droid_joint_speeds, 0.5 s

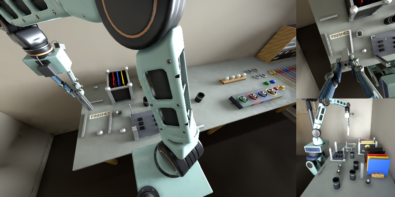R joints -22 19 31 84 -10 79 54, 373 352 360, 0 0 -100, 0 -100 0, 23. Torso joints 388. Base. Head -15 52. Camera -7 115 698, 59 -16 -79, -27 -96 0

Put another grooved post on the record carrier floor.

[0.00, 0.00, 0.00, 0.00, 0.00, 0.00, 0.00, 1.00, 0.000, 0.006, -0.168, 0.003, 0.00, 0.00]
